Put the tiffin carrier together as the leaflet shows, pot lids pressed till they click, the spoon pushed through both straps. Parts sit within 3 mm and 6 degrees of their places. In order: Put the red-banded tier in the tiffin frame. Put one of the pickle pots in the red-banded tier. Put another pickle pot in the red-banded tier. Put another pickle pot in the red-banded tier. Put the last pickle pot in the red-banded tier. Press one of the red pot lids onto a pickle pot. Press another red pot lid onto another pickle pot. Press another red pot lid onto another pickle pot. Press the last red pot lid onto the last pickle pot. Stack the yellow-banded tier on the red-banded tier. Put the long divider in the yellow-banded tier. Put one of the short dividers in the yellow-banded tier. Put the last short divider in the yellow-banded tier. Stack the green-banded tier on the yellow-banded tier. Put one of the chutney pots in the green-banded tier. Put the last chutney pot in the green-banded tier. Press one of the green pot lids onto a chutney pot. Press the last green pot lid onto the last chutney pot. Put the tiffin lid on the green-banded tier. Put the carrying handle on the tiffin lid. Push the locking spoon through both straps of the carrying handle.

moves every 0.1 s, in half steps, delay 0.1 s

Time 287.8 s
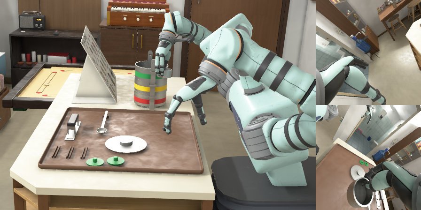C519 R508604647496599491454490412000t513536604i520545605m506544604e559589725 L522592489500600500585501553081t513510603i518411604m503410605e605581479

R515490553503538500500
R518492553503538500500
R519496555502538499500
R521498554500538500500e542526507
R521498554500536500500
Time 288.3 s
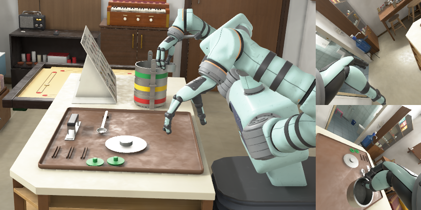C519 R510602663493600494426491433000t513536604i520545605m506544604e573595729 L522592489500600500585501553081t513510603i518411604m503410605e605581479

R521496554502536499500
R521496554502538499500
R521498551500538500500
R520498552502536499500
R516496555502536499500
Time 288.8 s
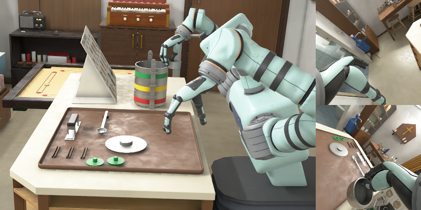C519 R515603678491600496407490464000t513536604i520545605m506544604e584601730 L522592489500600500585501553081t513510603i518411604m503410605e605581479

R514496554500538500500
R511496554500538500500e521506495
R505498553502536499500e515502497
R500498552502536499500e510498498
R495496552502538499500e503492498
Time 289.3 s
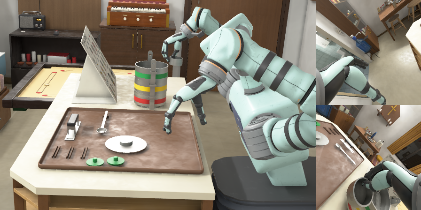C519 R516603693491600499400491498000t513536604i520545605m506544604e592604729 L522592489500600499585501553081t513510603i518411604m503410605e605581479

R491496553503538500500
R487498551501538502500
R482498551500538500500
R480496551502536499500
R477496550503536500500
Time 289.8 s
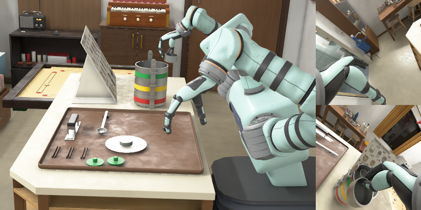C519 R511603708492600502406492533000t513536604i520545605m506544604e593601728 L522592489500600499585501553081t513510603i518411604m503410605e605581479

R477498551501538502500e473486504
R476500549500538500500
R476506546503534500500
R480514541503530500500
R490516527501520502500
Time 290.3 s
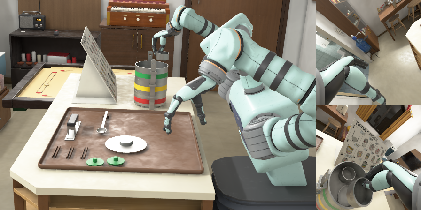C519 R503604721493600505423491563000t513536604i520545605m506544604e587596728 L521592489500600499585501553081t513510603i518411604m503410605e605581479

R495514511500508500500
R500508503
R500504500
R502504499501500502500
R502504499t501515494m498492496
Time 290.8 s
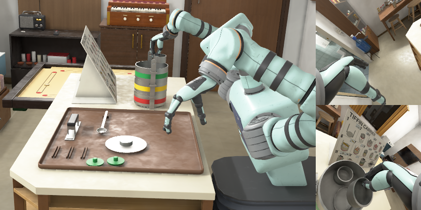C519 R502607724493600505427491568000t513536604i520545605m506544604e587596728 L522592489500600499585501553081t513510603i518411604m503410605e605581479

R502502499
R502502499
Rt501516493m500494497
hold
hold
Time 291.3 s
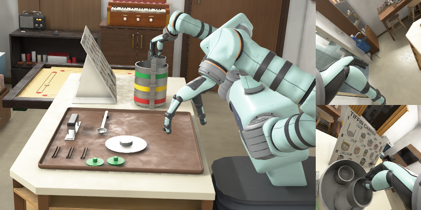C519 R501609724493600506427491568000t513536604i520545605m504544604e587596728 L522592489500600499585501553081t513510603i518411604m503410605e605581479

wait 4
R503498498
hold
hold
R502496499
hold
hold
Rt500515494m501494497
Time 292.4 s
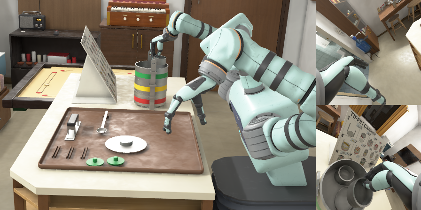C519 R502609723493600506427491568000t513536604i520545605m504544604e587596728 L522592489500600499585501553081t513510603i518411604m503410605e605581479

hold
hold
hold
Rt500515493m499492496
hold
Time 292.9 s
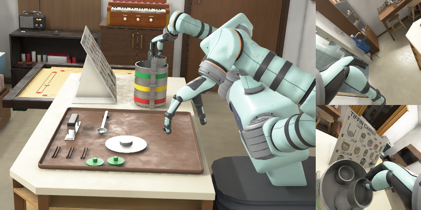C519 R502609723493600506427491568000t512536604i520544605m506545605e587596728 L522592489500600499585501553081t513510603i518411604m503410605e605581479

hold
R500508500494500492500
R500524500492500489500
R500542500502502499500
R503550498512502511500e528514498
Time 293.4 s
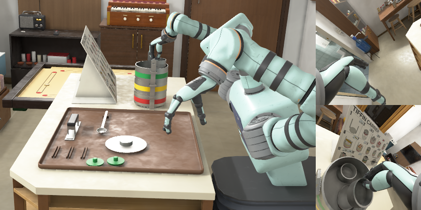C519 R501613723498600503427496568000t512536604i520544605m505544605e586595728 L521592489500600499585501553081t513510603i518411604m503410605e605581479

R506538498510500510500e522516499
R503520498
R502510499
R502506499
R502504499
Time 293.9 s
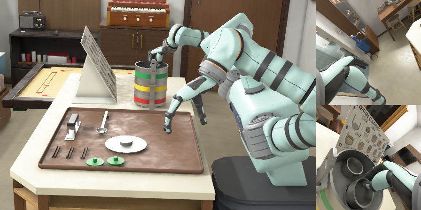C519 R502621723492599508428489568000t512536604i520544605m505544605e591598728 L522592489500600499585501553081t513510603i518411604m503410605e605581479

R503502500499500498500
R503502500494500495500
R502502499491500491500
R500504500491500491500
R498504501493500493500
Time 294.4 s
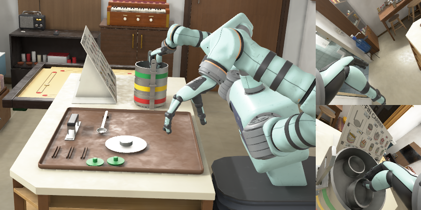C519 R502623723497600504427495568000t512536604i520544605m505544605e590597728 L522592489500600499585501553081t513510603i518411604m503410605e605581479

R501500502
hold
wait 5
Rt500508497i499496498m500496498
Rt499500500i500499500m500499500
Rt500499500i500501500m500501500
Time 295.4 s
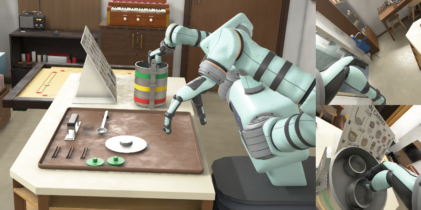C519 R501624723500600502427499568000t512536604i520544605m505544605e589597728 L522592489500600499585501553081t513510603i518411604m503410605e605581479

Rt500499500i500502500m500502500
Rt500499500i500503500m500503500
Rt500498500i500503500m500503500
Rt500494500i500505500m500505500
hold
Rt501495500
hold
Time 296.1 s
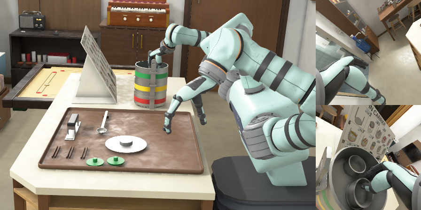C519 R501624723500600502427499568008t512530604i520550605m505550605e589597728 L522592489500600499585501553081t513510603i518411604m503410605e605581479

Rm500501500
R502496499t500499500i500501500
R502494499
hold
R503482500
R503458500
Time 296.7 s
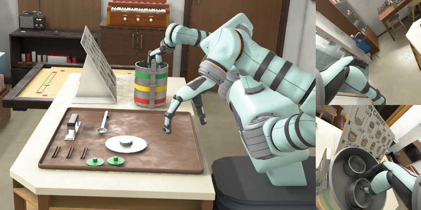C519 R501623723500600502427499568013t513527604i520552605m505552605e589597728 L522592489500600499585501553081t513510603i518411604m503410605e605581479

R502434499
R499414496
R500412483500494500500t500494500i500506500m500506500e456492504
R501424463500488500500t500493500
R500444444500480500500t500494500m500506500
